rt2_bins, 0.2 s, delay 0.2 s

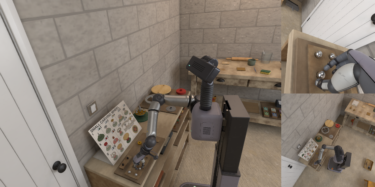R 450 187 33, 0 0 -100, 86 50 0, 13, tips 13 21 105, 13 58 106, 5 36 62, -9 34 56. Base. Camera 179 902 976, 24 -85 -47, -97 -22 -11

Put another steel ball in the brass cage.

0 128 128 128 128 128 128 255 128 130 128 128 125 128 128 128 128 128 128 128 128 128 128
